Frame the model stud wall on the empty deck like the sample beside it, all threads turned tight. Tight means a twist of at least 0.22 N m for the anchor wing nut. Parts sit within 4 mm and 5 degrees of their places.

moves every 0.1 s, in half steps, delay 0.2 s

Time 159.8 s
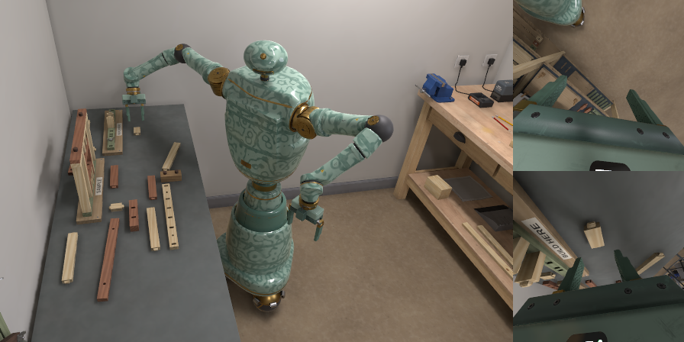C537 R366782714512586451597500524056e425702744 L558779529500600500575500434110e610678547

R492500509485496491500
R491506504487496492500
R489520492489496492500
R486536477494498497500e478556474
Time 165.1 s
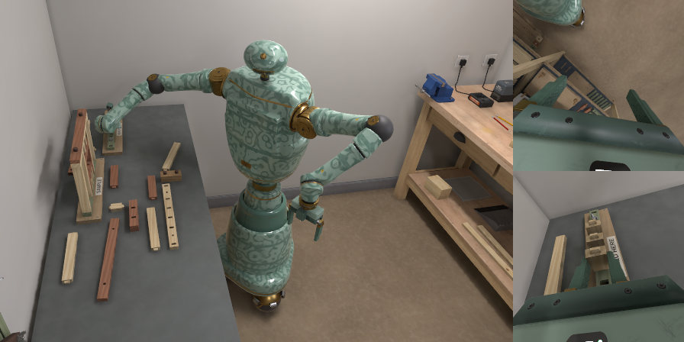C537 R337782700479551583597500524031e398722698 L558779529500600500575500434110e610678547

R500510500
hold
hold
R500500500500500500500
hold
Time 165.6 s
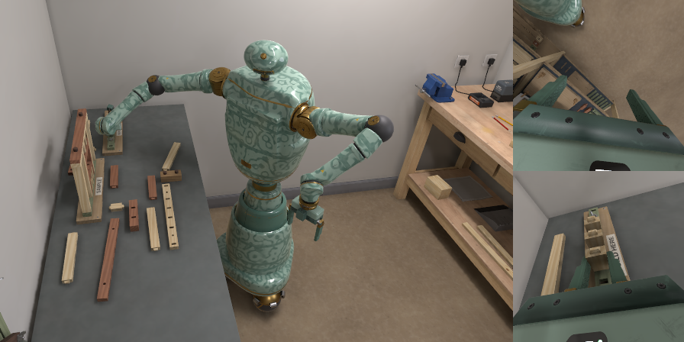C537 R337783700479551583597500524031e398723697 L558779529500600500575500434110e610678547

hold
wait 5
R500500500500500500513
hold
hold
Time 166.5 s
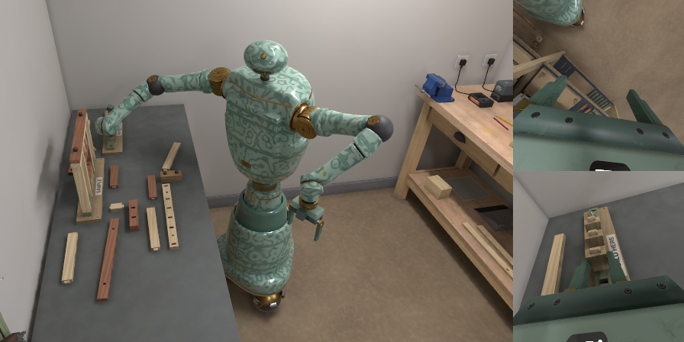C537 R337783700479551584597500524031e398723697 L558779529500600500575500434110e610678547

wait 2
R500494502
R500486502498500500500
R502470500496502499500
R502454498490504498500
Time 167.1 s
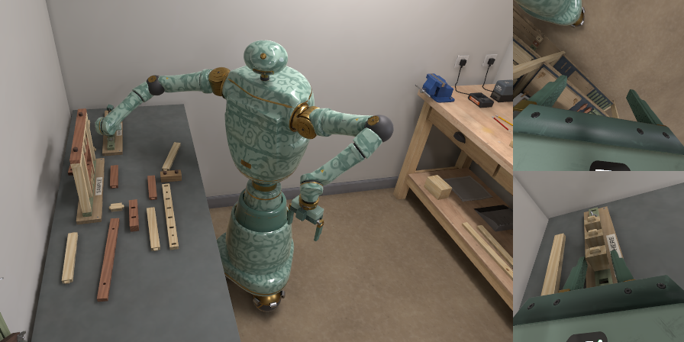C537 R337783700479551584597500524044e398723697 L558779529500600500575500434110e610678547

R504436499476506496500
R509424497463510491500
R517422497455514490500
R529430497451514491500
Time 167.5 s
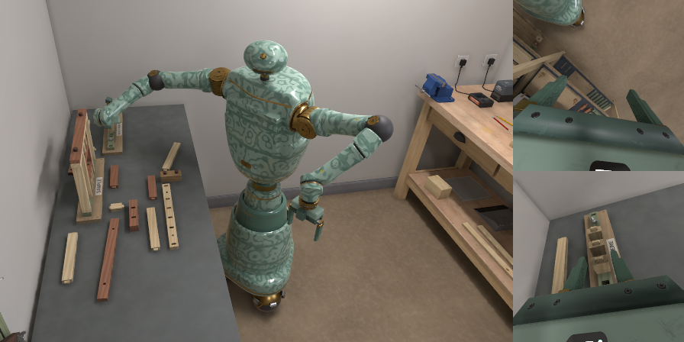C537 R337774700482559579598500522044e398718703 L558779529500600500575500434110e610678547

R543444498447514492500
R555456498447516492500
R561464499446516494500
R558466496446516494500
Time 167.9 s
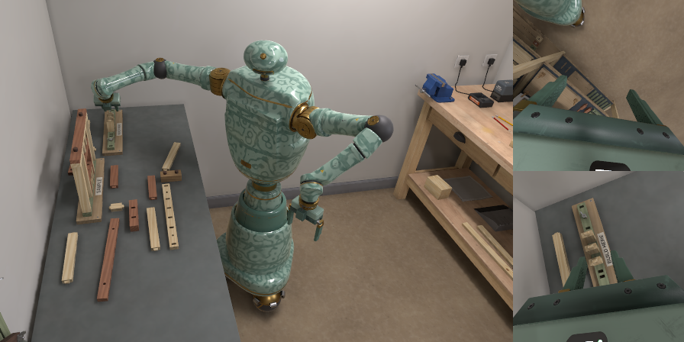C537 R343759699493584554599500513044e402709717 L558779529500600500575500434110e610678547

R541456489446516496500
R518444479445516498500
R491440472445516500500
R465442467447514501500
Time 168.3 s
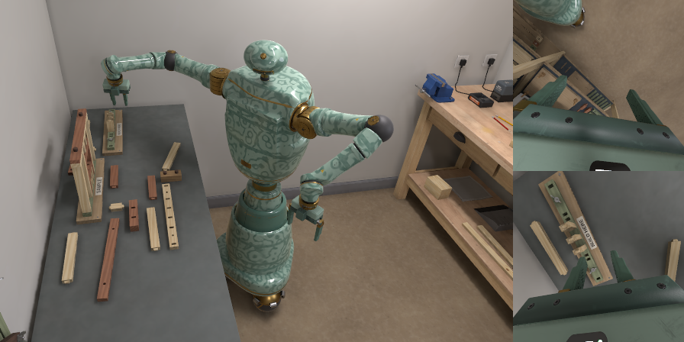C537 R354750697499599517600501501044e412706732 L558779529500600500575500434110e610678547

R443450465447514502500
R428456462448516505500
R413460462452514507500
R411466463458512507500
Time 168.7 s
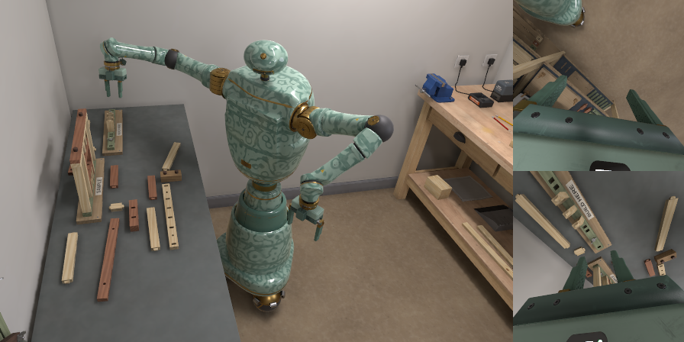C537 R348738691498597477600499490044e412705732 L558779529500600500575500434110e610678547

R428476473477508506500
R452486483
R479494492
R494500499
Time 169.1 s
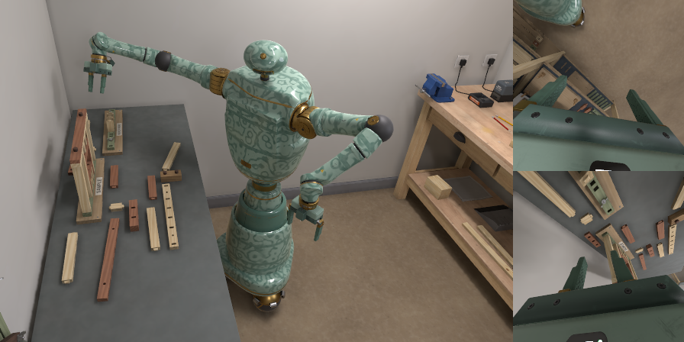C537 R331730684492586450598499482044e404704720 L558779529500600500575500434110e610678547

hold
R500500502500500500500
hold
hold
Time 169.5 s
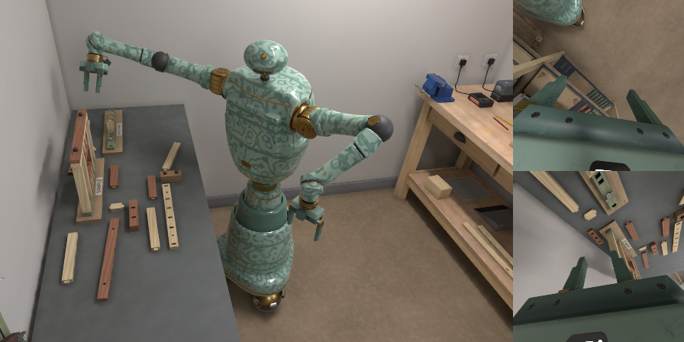C537 R328729683491587451598500482044e402703716 L558779529500600500575500434110e610678547

hold
B497497504
B492491511
B486485518
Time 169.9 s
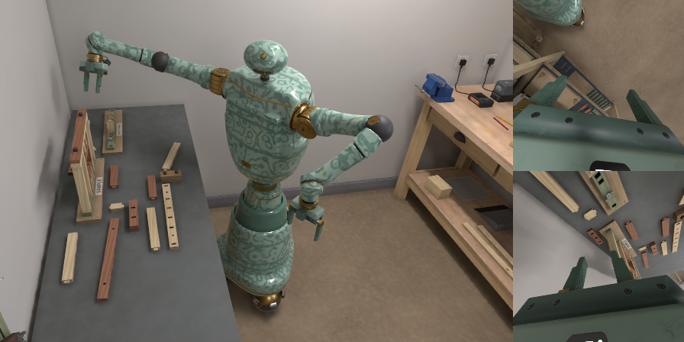C537 R328729683491586451598500482044e402703716 L558779529500600500575500434110e610678547

B481480524
B477475530
B474471534
B471469538
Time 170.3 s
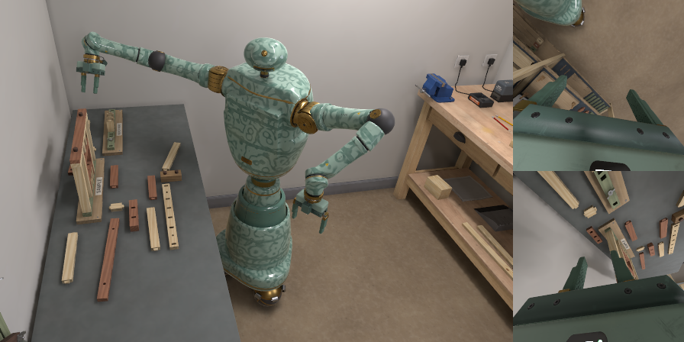C537 R326729680494587450599500488044e399703717 L564779541500600500579500438110e614678559

B469467540
B469466541
B470466540
B471468538
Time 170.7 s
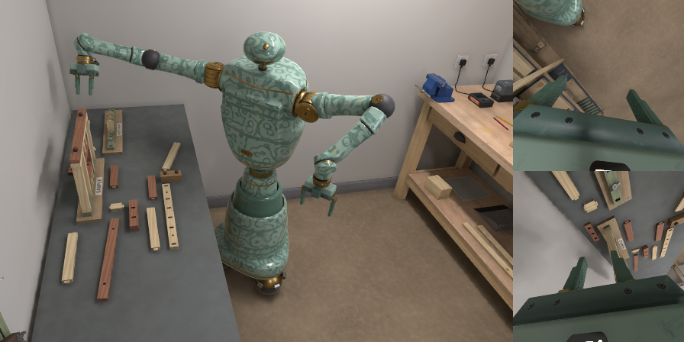C537 R322729675500587450600500500044e390703720 L575779564500600500585500448110e622678587

B473471535
B476475531
B481479526
B485484519
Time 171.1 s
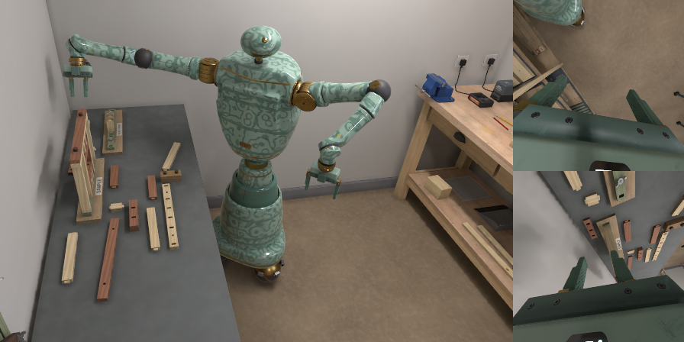C537 R318730670506586450599500511044e381703722 L582779588500600500591500458110e627678617

B490490512
B496496506
hold
hold
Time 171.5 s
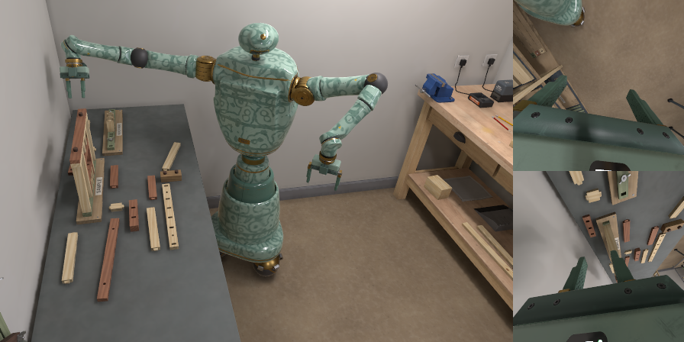C537 R317730667508586450599500516044e376703723 L585779599500600500593500462110e628678633

hold
hold
hold
hold
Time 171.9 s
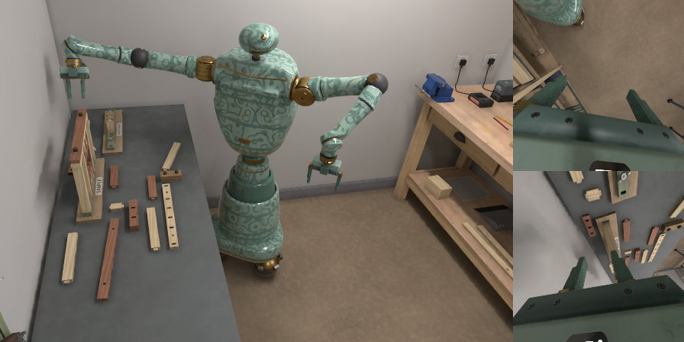C537 R317730667508587451599500516044e376703722 L585779599500600500593500463110e628678633

hold
R500506500 L500506500
R500518500e499524496 L500516500e491506492
R500530500e497544495 L500530500e486512489
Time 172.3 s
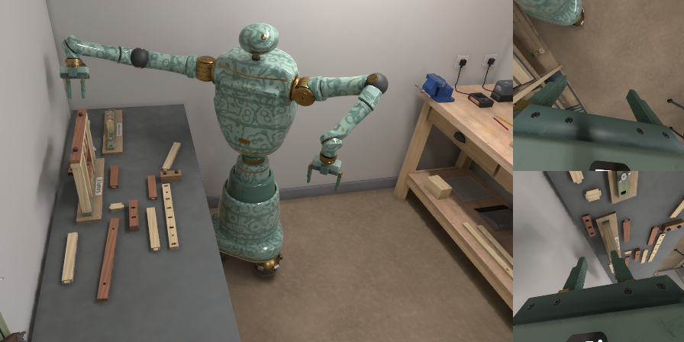C537 R317730667508586450599500516044e376703722 L585779599500600500593500463110e628678633

R498542498e496550497 L498542500e486522487
R498550498502500500500e496550501 L498548500e489532484
R502544500e498546502 L502542500e490530488
R502536500e498542502 L502536500500500500500e490526490
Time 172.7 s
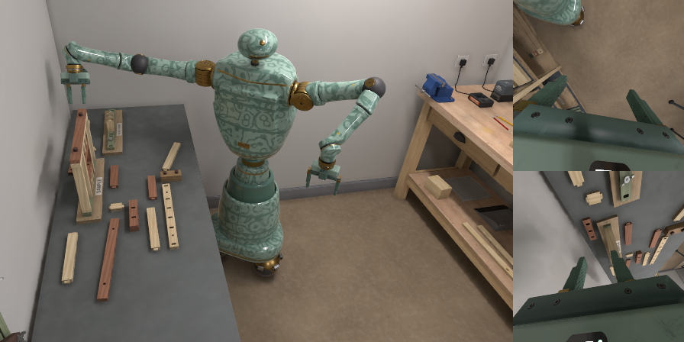C537 R317738666508587451599500516044e375710722 L585787599500600500593500463110e626681631

R500534502e498538502 L500534500e489524492
R500536500e498542502 L500538500e490528490
R500536498e498542502 L500536500e490526490
R502536500e498538502 L500534500e490524490
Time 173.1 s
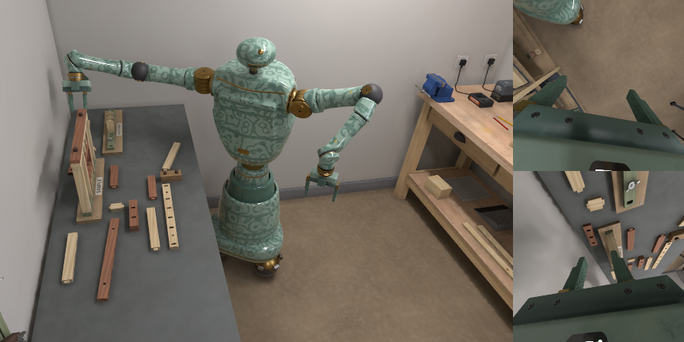C537 R317746666508587451599500516044e375720723 L585796598500600500593500463110e624687628

R502530502e498534502 L502530502e489522492
R500530502e498532502 L500530500e489522492
R500532500e498534502 L500532500e489524492
R500534500e498536502 L500536502502500500500e490526490
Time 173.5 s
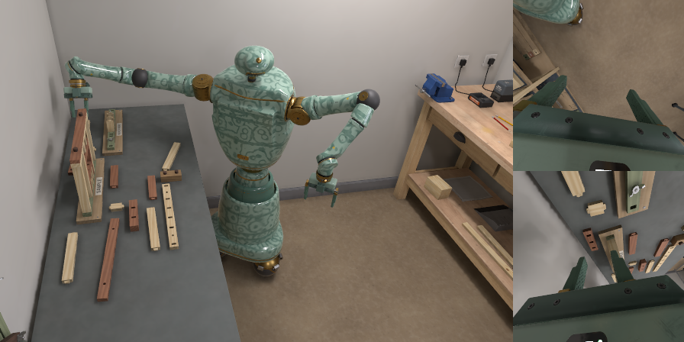C537 R317754666508587451599500516044e374728723 L585803598500600500593500463110e622692627

R502536500e497534504 L500536500e488526490
R502536502e499536504 L502538500e486526489
R502536502e499538504 L500538500e486524489
R502538502e499534506 L500538502e484524489
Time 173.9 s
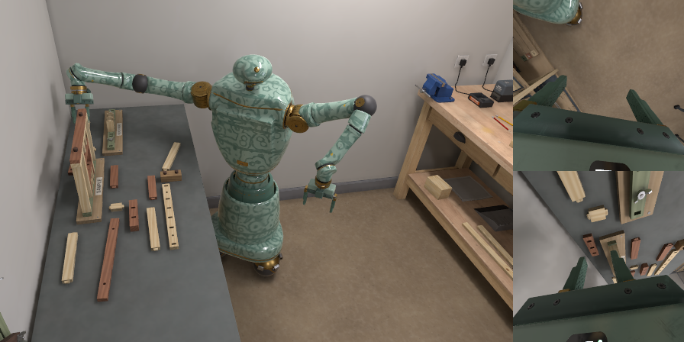C537 R317762666508587451599500516044e374735724 L585811598500600501593500463110e619698624

R502532502e499532506 L502532500498502500500e481518492
R502520502498500500500e500528502 L502522502e478510496
L500510502e484500497
Le492500497
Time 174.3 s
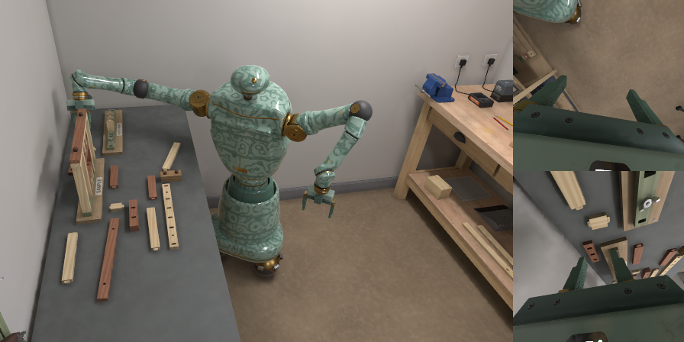C537 R317769666508587451599500516044e374743725 L585819599500600500593500462110e616703622

L502500500
hold
R500502500
hold
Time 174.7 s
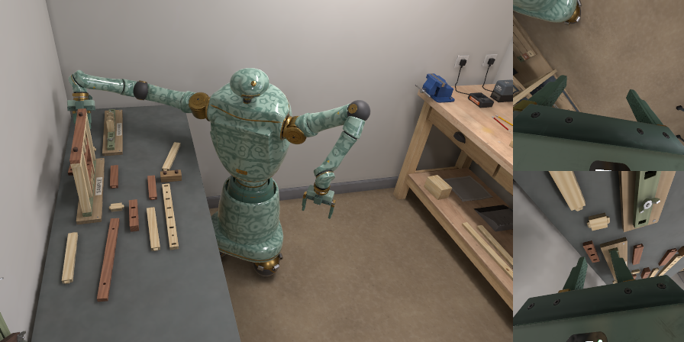C537 R317769667508587451599500516044e374745725 L585820599500600500593500462110e613703622

R498506489
R496514469
R489526439
R483538416500500502500e483544416
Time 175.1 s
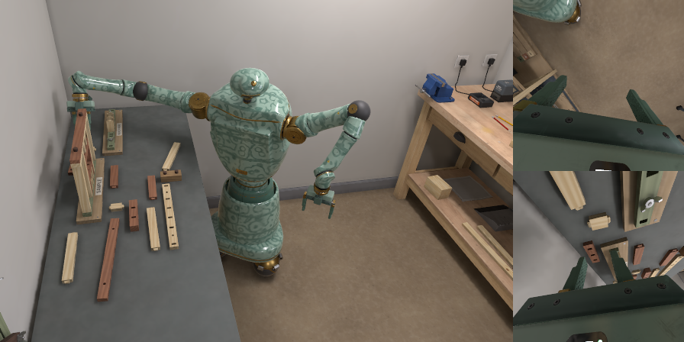C537 R317771665508587451599500516044e373746724 L585820599500600500593500462110e614703622

R484540410500498502500e489540406
R486538418e494524411
R489526435e498508431
R493520452
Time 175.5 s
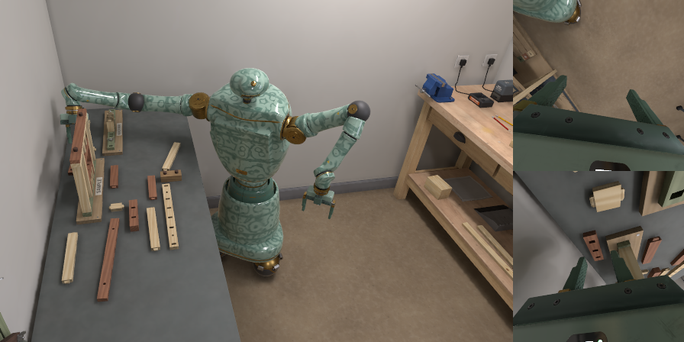C537 R314778648509586451599500517044e370753709 L585820598500600500593500462110e614703622

R495512471
R497506485
R497502493
hold
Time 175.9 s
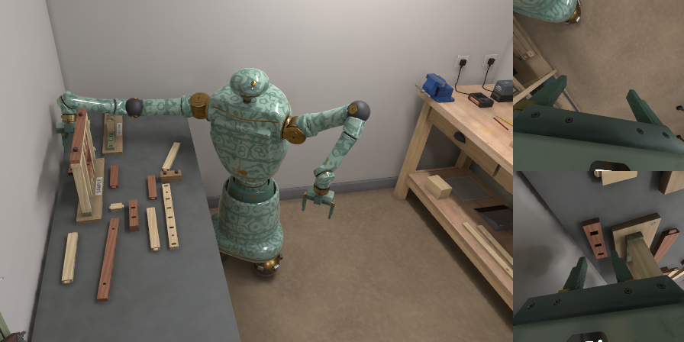C537 R312782638509587451599500517044e370754697 L585820599500600500593500462110e613703622

hold
hold
R504510487
R507524475
R507542475498500500500
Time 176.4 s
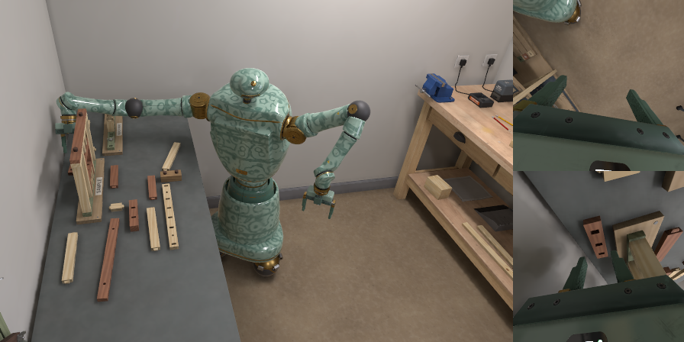C537 R312782638508587451599500517044e370754695 L585820599500600500593500462110e614703622

R505552483
R503548492
R500538498
R500524502
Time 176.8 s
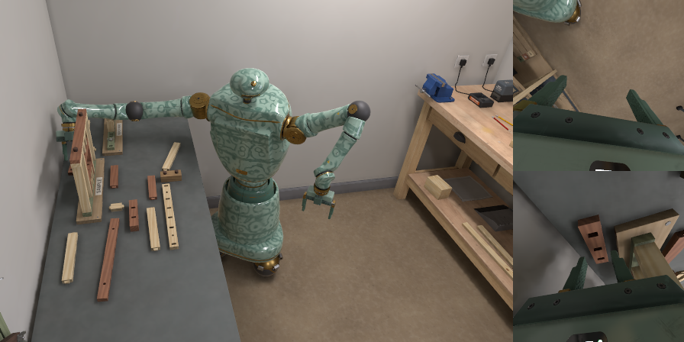C537 R313791633508586450599500517044e371758694 L585820599500600500593500462110e614703622

R500512502
hold
R502500500
R502500500500500500460
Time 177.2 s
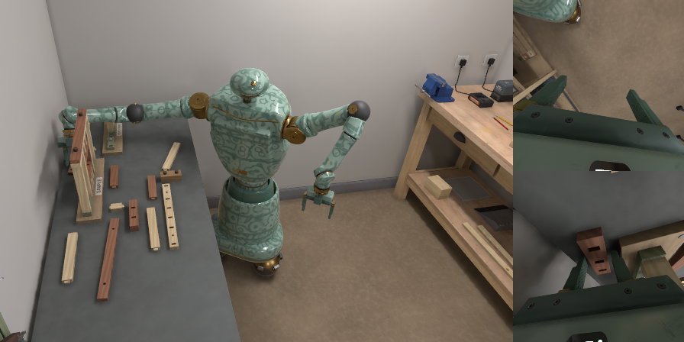C537 R313797633508586450599500517044e371761695 L585820599500600500593500462110e614703622

R500498500500500500460
R500498500500500500463
hold
hold
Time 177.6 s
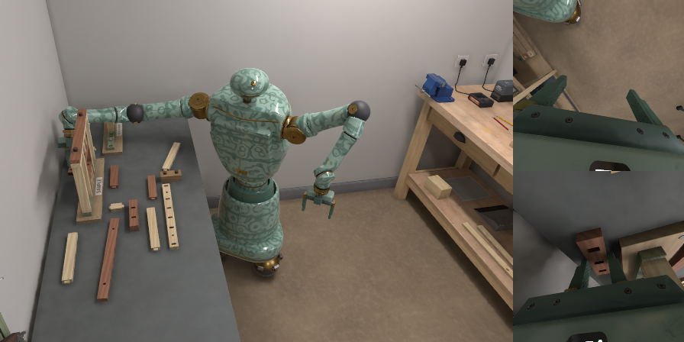C537 R313797632508586450599500517031e371761695 L585820599500600500593500462110e614703622

hold
R500492502
R500482502
R499466504
R500448510
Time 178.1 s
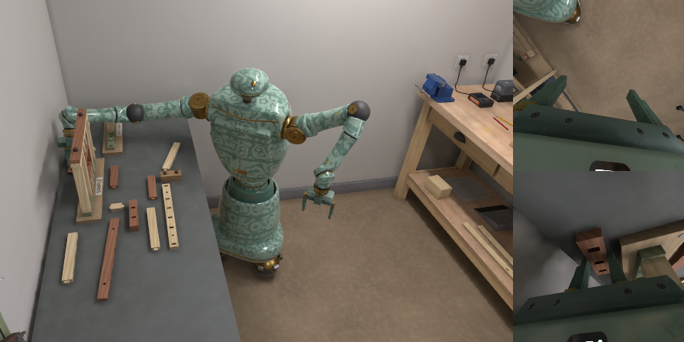C537 R313796633508586450599500517031e371760695 L585820599500600500593500462110e614703622

R495428528
R492414545
R496404554
R506398556500498500500
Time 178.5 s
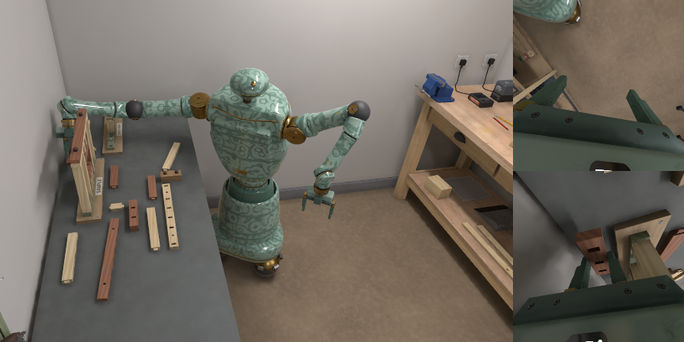C537 R312783637508586450599500516031e371756695 L585820599500600500593500462110e614703622

R518398558500496500500
R530402560500494498500
R542418573502494498500
R550436584502494500500
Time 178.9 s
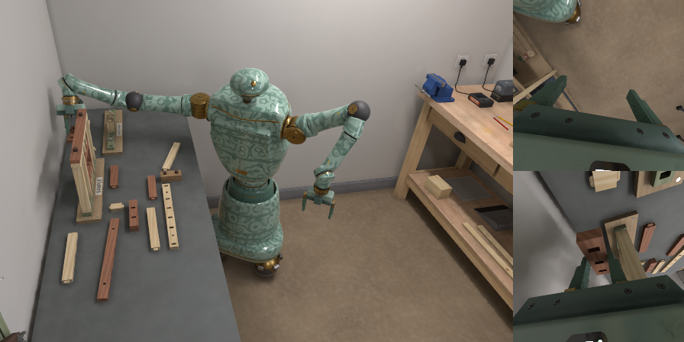C537 R314762649509586450598501518031e370747699 L585820599500600500593500462110e614703622

R554464595500494498500
R557492598
R555528587500494498500e547490643
R548554572500494498500e553488623
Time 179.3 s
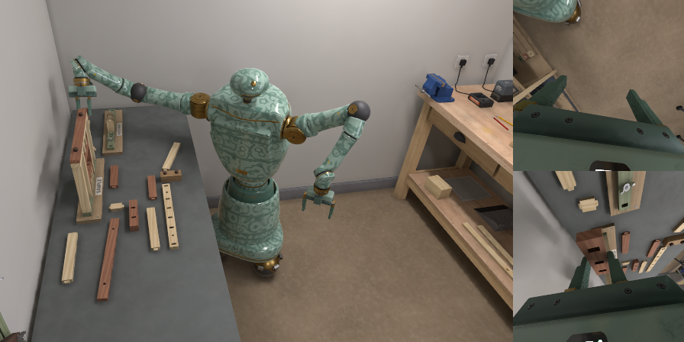C537 R324750667510586451598501521031e372744717 L585820599500600500593500462110e614703622

R533558551
R521544532
R511524516
hold
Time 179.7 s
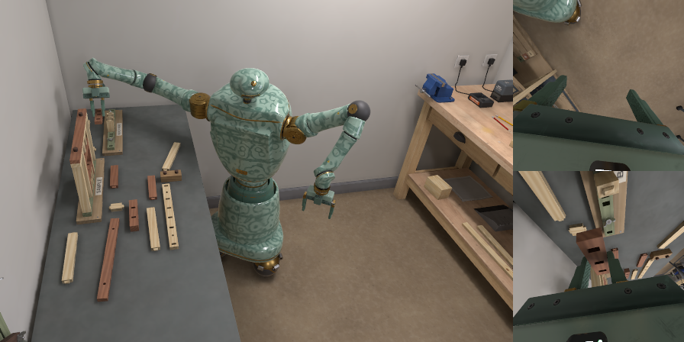C537 R333760681512586451597500524031e382743742 L585820599500600500593500462110e613703622

hold
hold
R500496502 L500496502
R502484502e505472507 L500486502498500500500e498484502
R502472502e508450512 L500474500e497472504
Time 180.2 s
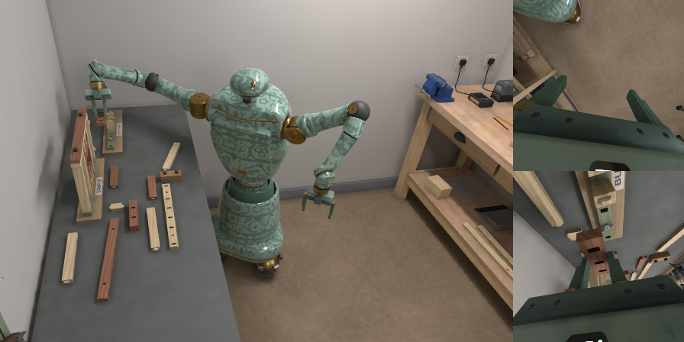C537 R334762682512587451597500524031e384743745 L585820599500600500593500462110e613703622

R501460504498500502500e506442511 L502462500e501464506
R502450502e504442509 L502452502500500502500e500456512
R500448502e503442507 L500448502e501454514
R500454502e499448504 L500456500e504462509
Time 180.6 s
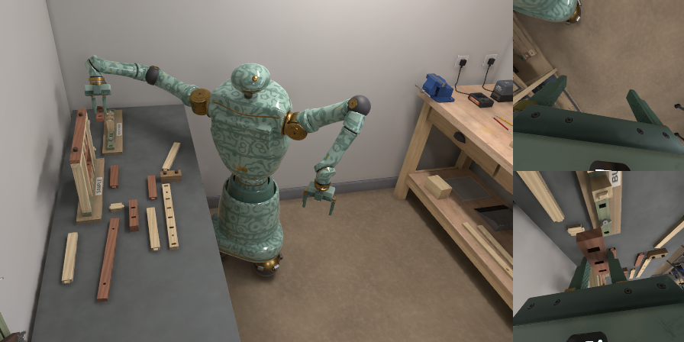C537 R334755682512586451597500524031e385734747 L585813599500600499593500462110e613697623

R500460500e499454504 L500460500e507468507
R500460500e499456504 L500460500e507466507
R500458500e499456504 L500458500e507466507
R500460500e499458504 L502462500e507468505
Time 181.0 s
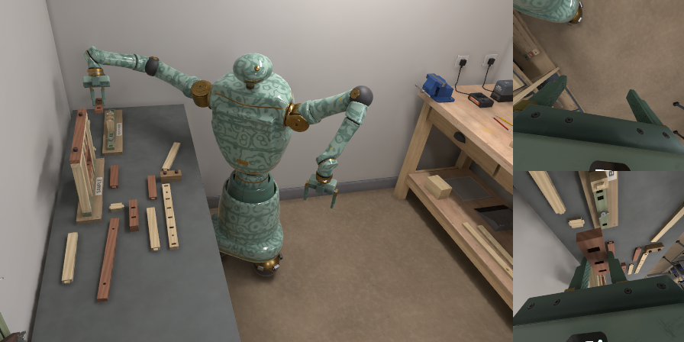C537 R334745683512586451597500524031e385723748 L585803599499600499593500462110e614688626

R502460500e500460502 L502462500e507468505
R500460500e498460502 L500460500e507466507
R500460500e498460502 L500460500e507466505
R500460500e498458502 L500460502e507466505
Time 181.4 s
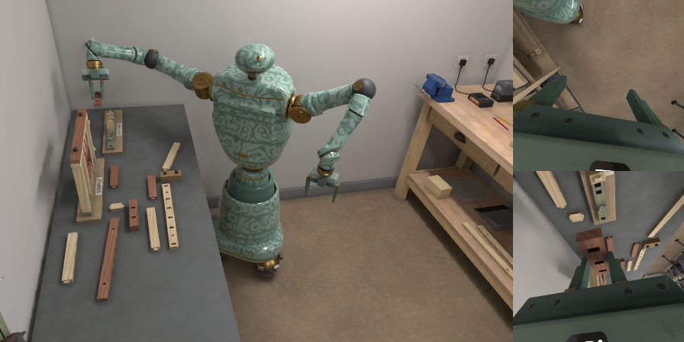C537 R334736683512586450597500524031e385714748 L585795599499600499593500462110e615681627

R500460500e498458502 L500460502e507466505
R500458500e498458500 L500458500500498500500e507466505
R500458500e498456500 L500460500e508468503
R500466500502500500500e500456500 L500466500e506472499
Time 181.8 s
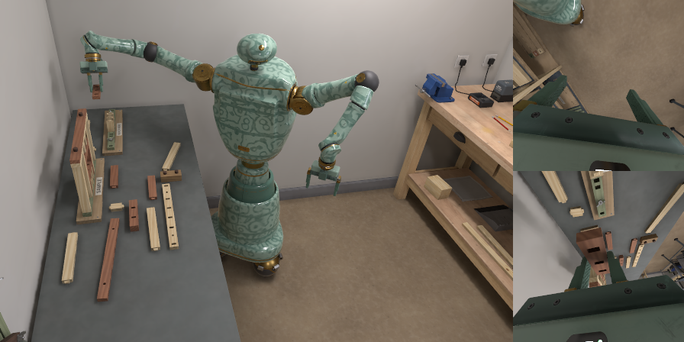C537 R334728682512586451597500524031e384705749 L585786599499600499593500462110e617674628

R500478498e500464500 L500478500e505480495
Re500480500 Le503492496
R500500498 L500498500502500500500
hold
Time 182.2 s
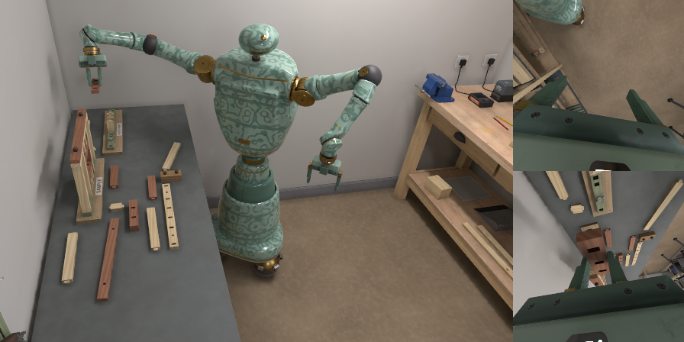C537 R334722682512586451597500524031e384696749 L585780599500600499593500463110e618668628

hold
hold
R497508518
R491526537
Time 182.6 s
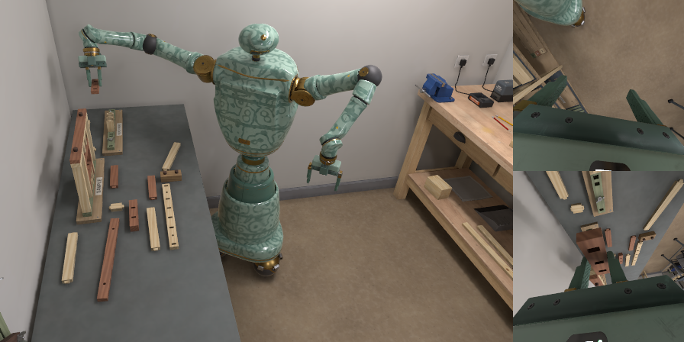C537 R334722682512587451597500524031e384695749 L585780599500600500593501463110e618668628

R485544562
R481560582
R480576586
R482586578e510518524
